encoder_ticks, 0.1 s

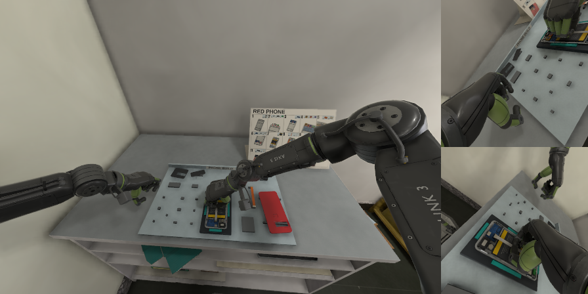R joints 109 10 -137 97 -25 15 119, 415 45 29, 0 0 -100, -1 100 0, 0, tips 17 40 106, 19 52 108, 6 44 74, -10 40 66, -21 39 60. L joints 106 81 -122 123 67 -40 25, 419 300 70, 1 0 -100, -90 44 -1, 18, tips 17 -24 106, 17 -70 107, 6 -43 74, -10 -40 66, -21 -39 59. Torso joints 378. Base. Camera 109 8 560, 79 5 -61, 7 -100 0
3286,2160,487,3154,1765,2221,3405,0,17,40,106,19,52,108,6,44,74,-10,40,66,-21,39,60,3253,2975,661,3448,2814,1593,2330,18,17,-24,106,17,-70,107,6,-43,74,-10,-40,66,-21,-39,59,378,0,0,2048

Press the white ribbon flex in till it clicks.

3287,2160,486,3157,1765,2219,3406,0,17,41,105,19,50,107,6,44,75,-11,40,66,-21,39,61,3253,2975,661,3449,2814,1593,2330,19,17,-23,106,16,-71,107,6,-43,74,-10,-40,66,-22,-39,60,378,0,0,2048
